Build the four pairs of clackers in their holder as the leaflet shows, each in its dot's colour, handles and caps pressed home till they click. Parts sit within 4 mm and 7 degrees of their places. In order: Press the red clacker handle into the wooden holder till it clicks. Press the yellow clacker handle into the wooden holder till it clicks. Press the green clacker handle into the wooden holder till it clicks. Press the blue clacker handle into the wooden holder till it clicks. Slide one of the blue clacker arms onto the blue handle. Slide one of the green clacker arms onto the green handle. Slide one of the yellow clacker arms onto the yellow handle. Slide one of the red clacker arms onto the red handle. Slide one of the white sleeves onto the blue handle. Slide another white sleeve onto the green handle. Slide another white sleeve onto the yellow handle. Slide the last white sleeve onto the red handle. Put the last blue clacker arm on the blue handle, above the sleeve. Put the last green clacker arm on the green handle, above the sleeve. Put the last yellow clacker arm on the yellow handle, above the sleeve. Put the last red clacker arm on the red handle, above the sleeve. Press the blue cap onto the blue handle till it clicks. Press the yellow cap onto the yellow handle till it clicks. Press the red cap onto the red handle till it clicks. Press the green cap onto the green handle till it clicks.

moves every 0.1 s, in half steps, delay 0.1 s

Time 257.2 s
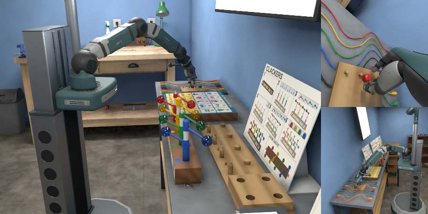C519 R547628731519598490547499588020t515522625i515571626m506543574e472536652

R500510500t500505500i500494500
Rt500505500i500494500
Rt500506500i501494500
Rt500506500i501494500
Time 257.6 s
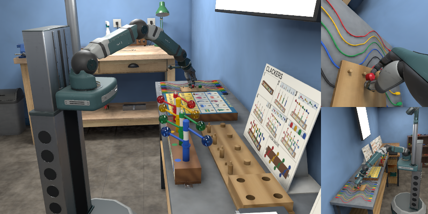C519 R547631731519598490547500588011t515527625i515564626m507543574e472538653

Rt500502499i500498499
R500498500t501508497i501492497m500500499
R500488500t501515495i502485495m500500497
R500476498t501514496i502487496
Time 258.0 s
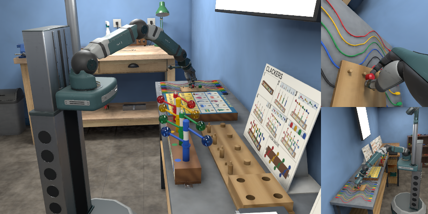C519 R547631731519598490547500588008t515529625i516561625m507543574e472538653

R498468490t500508498i501492498m500500497
R494468477t501508498m500500497
R490462451500504500500m500500497
R487458427500506500500m500500497
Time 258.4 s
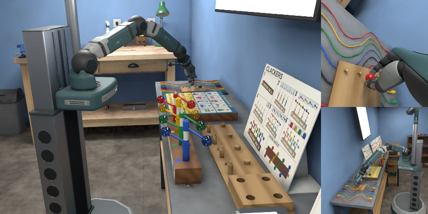C519 R546625729520598490547499588007t515530624i516560626m507544570e471532651

R483456410500508500500t502510498i502491497m500500497
R481460402498508500500t502512497i502490496m500500497
R482462399498508500500t502513496i502488495m500500497
R482464397498510500500t502515495i502486495m500500497
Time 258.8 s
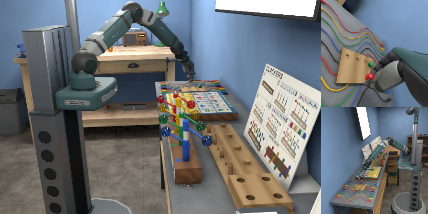C519 R542616711520597490552499586007t515530624i516560625m507544567e466515641

R481464395498512500500t502517495i502485495
R481466395499512502500t502518494i502483494m500501498
R483466393499514502500
R485468393499514502500
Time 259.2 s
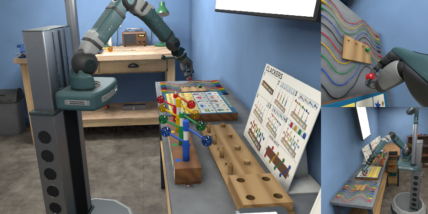C519 R538609690519597488558499581006t515531624i516560625m507544564e460502629

R483468393498516500500
R483470393500516500500
R483470393499518502500
R484472391499518502500
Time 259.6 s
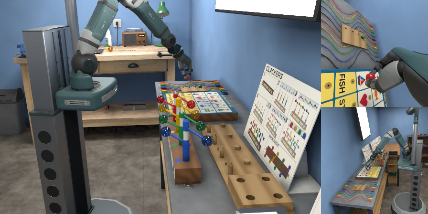C519 R534602668518597486567498574006t515531624i516560625m507545563e451492617

R484474391499520502500
R484474391498520500500
R484474391498522500500
R484476389500524502500
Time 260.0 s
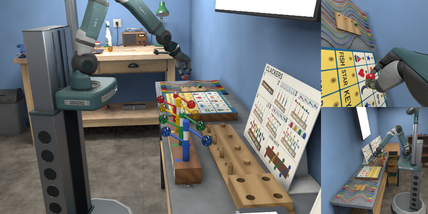C519 R530596646515598484577499564006t515531624i516560625m507545563e441486606

R483478387499524502500
R483478387498524500500
R483480387498526500500
R483482387499528502500
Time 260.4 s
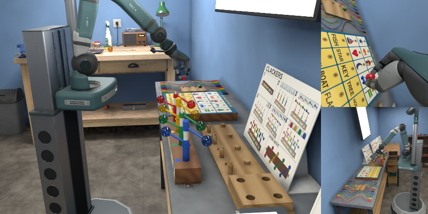C519 R525591624512598482586499550006t515531624i516560625m507545563e430483599

R483484385499528502500
R483484383498530500500
R483486383498530500500
R481490383498532500500
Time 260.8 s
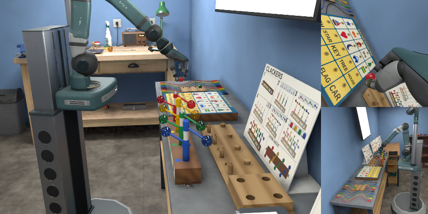C519 R521588602507598481595499531006t515531624i516560625m507545563e421482595

R481492383498532500500
R481492383498532500500
R482494389498528500500
R482498399498526500500
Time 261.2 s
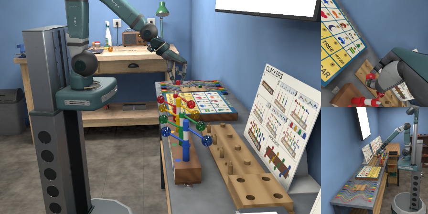C519 R517586579503598480600499509006t515531624i516560625m507545563e417482595

R486500423499520502500
R490498449499512502500
R495498472
hold
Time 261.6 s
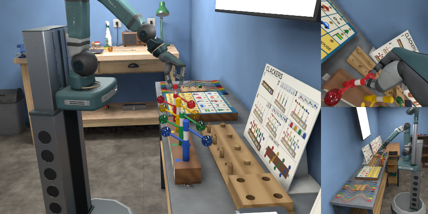C519 R514586565499598480600500495006t515531624i516560625m507545563e417482595

hold
hold
hold
R500500498t503517495
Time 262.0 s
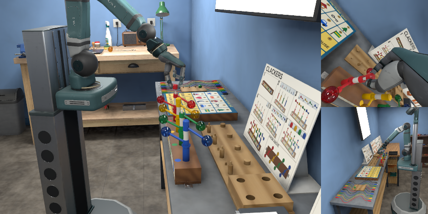C519 R514586563499598479600500495006t515531624i516560625m507545563e418482595

R499500496
hold
hold
hold
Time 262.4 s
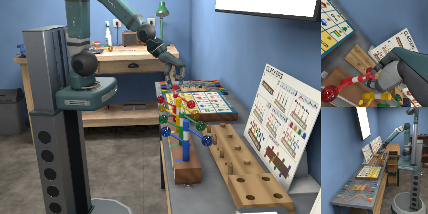C519 R514586563499598479600500495006t516531624i516560625m507545563e418482595

R500502500499500496500t503523491i504477490
R500508500496498493500t503524491i504476490
R500510502494496491500t503525491i503475489
R500512502496498493500t506524491i498475488
R500512500
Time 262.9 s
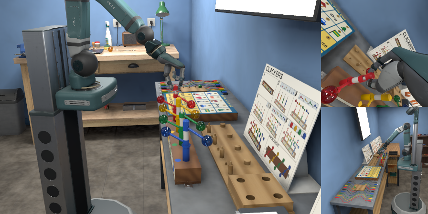C519 R514587563503597476600496496004t512533623i522559625m507545563e418482595

R500512500t510525491
R500512500i504476489
R500512500
R500512500t502526490i504477490
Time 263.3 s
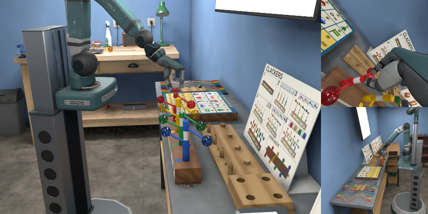C519 R514589563505597476600494496006t518531624i516559625m507545563e419482594

R500512500
R499514502
R500518502i502476489
hold
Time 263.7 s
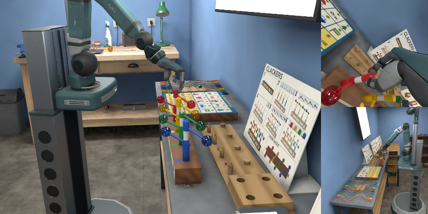C519 R514591562505597476600494496006t516532624i519559625m507545563e421482594

R500514500
hold
hold
R500504500t504516495i503485495
R500494500t501503499i501497499
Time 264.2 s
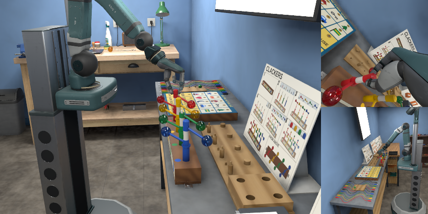C519 R514592563505597476600494496006t515532624i516559625m507545563e421482594

R500486500t500498500i500502500
R500476500t500496500i499503500
R502470508t500493500i499507500m500500502
R505476519502498500500t500485500i499516500
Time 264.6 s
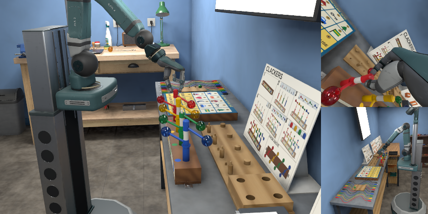C519 R514589563505597476600494496010t515529624i516562625m507545563e419482595

R513486544506496499500t500488500i500514500m500499507
R519494570512494497500t500493500i500509500m500500506
R522500591514492499500m499500506
R524506603516490498500m499500505
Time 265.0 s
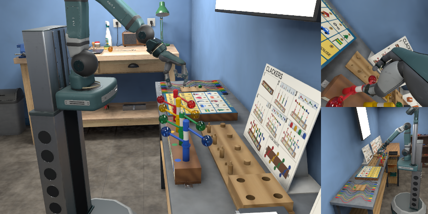C519 R516585571506598480600493499029t515516624i515576625m507544569e416482595

R528510609516490498500
R529512612516490498500m500499503
R529512612516490500500
R529514612516490500500
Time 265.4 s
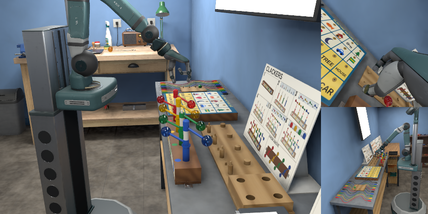C519 R522587593508599492600492506029t515516624i515577625m506544573e420482595

R529516612516490500500
R527516615517492502500
R527516615517492502500
R527518613515492503500
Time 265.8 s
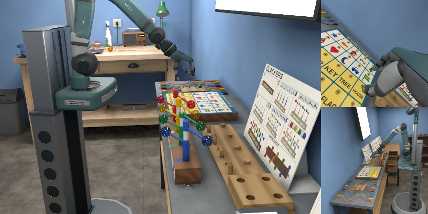C519 R528590615507600503599493511029t515516624i515577625m506543574e429483597

R529520612515494503500
R529520612515494503500
R526520611515496503500
R526522609515496503500
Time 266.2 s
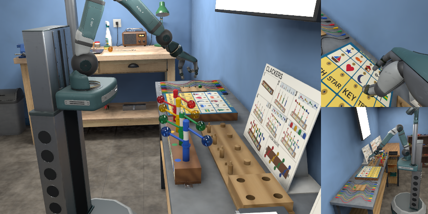C519 R534594638504599514599494515029t515516624i515577625m506543574e441486603

R526524611515496503500
R528524609513496503500
R528524609513498503500
R527528607513498503500
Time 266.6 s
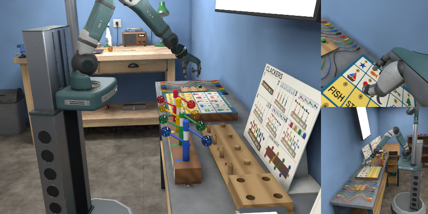C519 R540599661501597523598495517029t515516624i515577625m506543574e452491612

R525530607513498503500
R527530607513500503500
R527532605511500504500
R526534603511500504500
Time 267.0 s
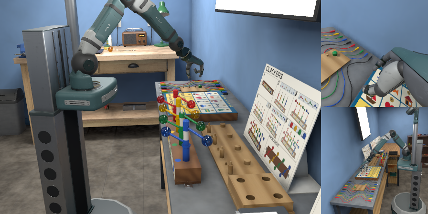C519 R546604683498595531598496518029t515516624i515577625m506543574e462500623

R528536602511500504500
R528540600511500502500
R528542600511500502500
R527542596511500502500
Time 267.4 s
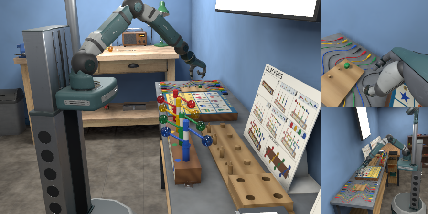C519 R552612705495593537598498518029t515516624i515577625m506543574e470513635

R524542591511500502500
R523540579509502502500
R518530557506502501500
R510518535504500499500
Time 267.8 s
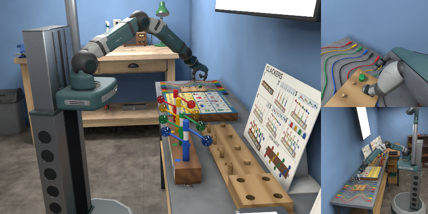C519 R557621725492590543598500518029t515516624i515577625m506543574e475530645

R504508516504500499500
hold
hold
hold
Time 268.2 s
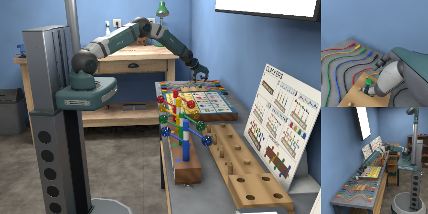C519 R558623729492589545598499518029t515516624i515577625m506543574e476535647

hold
hold
R502498501
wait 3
R500508500t500505500i500495500
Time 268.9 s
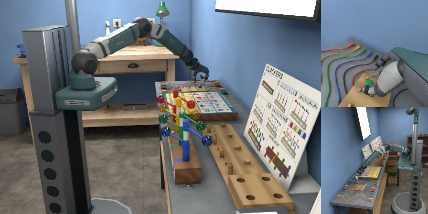C519 R558623730493589545598499518029t515516624i515577625m506543574e476535647

R500518500
R500528498498500500500t500505500i500495500
R500534498t500504500i500495500
R500530498t500504500i500495500
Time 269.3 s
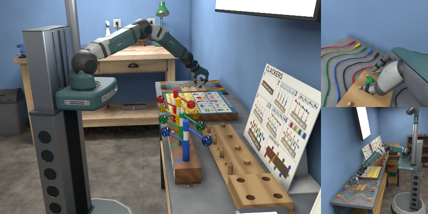C519 R558627729492589544598500518022t515521624i515572626m506543574e477537648

R500522500t500504500i500495500
R500510500t500504500i500494500
Rt500504500i500494500
Rt500505500i500494500
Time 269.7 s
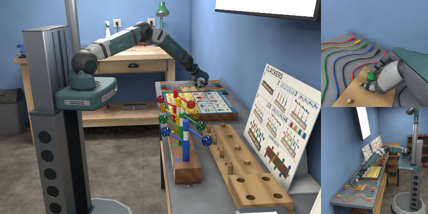C519 R558631729492589544598500518015t515525625i515566626m506543574e478540648

Rt500505500i500494500
Rt500505500i501494500
Rt500505500i501494500
Rt500505498i501495498
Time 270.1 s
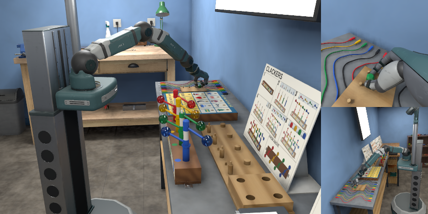C519 R558631729492589544598500518009t516528625i516560626m506543574e478540648

R500498500t500512496i501489495m500500497
R500488500t501518494i502483493
R500476498t501516495i502485494m500500497
R497468488500502500500t501510497i501491497m500500497
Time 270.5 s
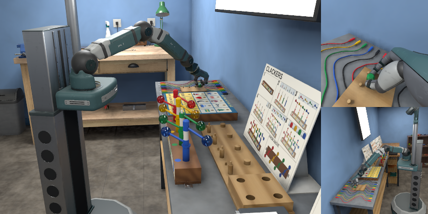C519 R558629729492589544598500518006t515530624i516559625m506543572e478540648

R496464474500504502500t501508498i501493498m500500497
R495458446502506500500m500500497
R491456420502510500500m500500497
R489456402502512501500i501491497m500500497
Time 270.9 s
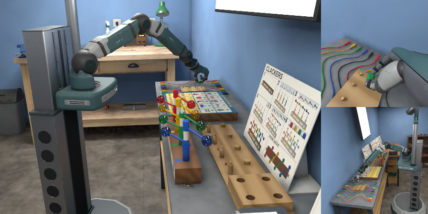C519 R558621721494589545599499514007t515529624i516559625m506544569e476530644

R488460396500514502500t502511497i502489496m500500497
R489462394500514500500t502513497i502488496m500500497
R489464392500514500500t502515496i502486495m500500497
R486468390500514500500t502517495i503485494
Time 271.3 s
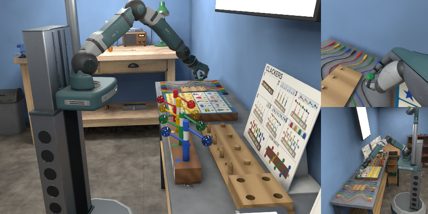C519 R555613699499588547600499504007t515530624i516559625m506544565e471514633

R486470390498514500500t502518494i503483493m500501498
R488470388499516502500i503483494
R488470388499516502500
R486472388500516500500
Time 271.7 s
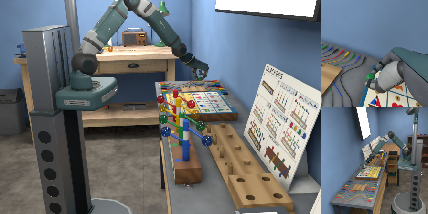C519 R552606676504588547600499493007t516530624i516559625m506545563e465503622

R486474388500518500500
R487476386498518500500
R487478386498518500500
R485478386498520500500
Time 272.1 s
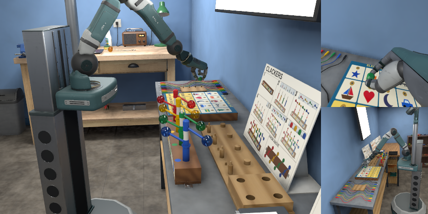C519 R549601653511588546598498480006t516531624i516560626m506545563e458494611

R483478387499520502500
R483480385499522502500
R483482383498522500500
R483482383498522500500
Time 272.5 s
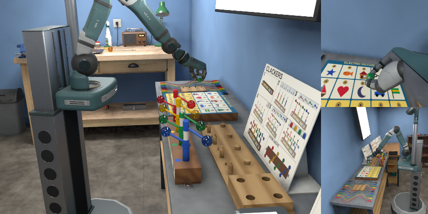C519 R546596630517588544594499465006t516531624i516560626m506545563e449489602

R483482383498524500500
R481484383498524500500
R481484383499526502500
R480486381499526502500
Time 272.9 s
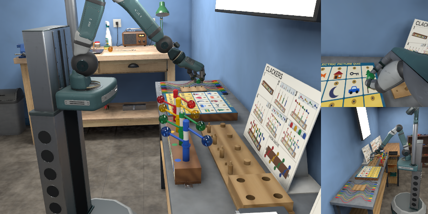C519 R542592606525588540587498450006t516531624i516560626m506545563e441486596

R478488380498526500500
R476488382498526500500
R476488382499526502500
R474488381499528502500
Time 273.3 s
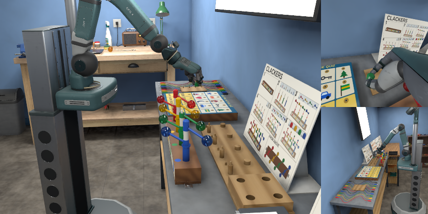C519 R537590583531589534576499434006t516531624i516560626m506545563e435484592

R473490379498528500500
R472490381498528500500
R472492381499528502500t502516495
R469494380499528502500
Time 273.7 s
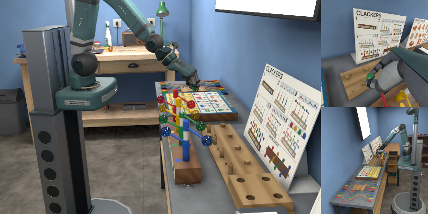C519 R532587559537589527561499421006t516531624i516560626m506545563e432484590

R468496380498526500500
R466494383498526500500
R464494383500526500500
R464498381500526502500
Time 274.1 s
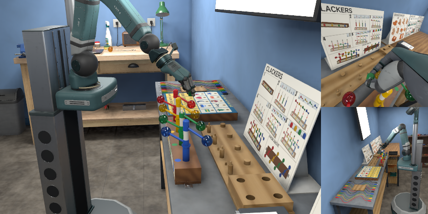C519 R526586536541589520545500411006t516531624i516560626m506545563e432484586

R462500384500526502500
R464500389500524500500
R465500404498520500500
R472500426498514500500
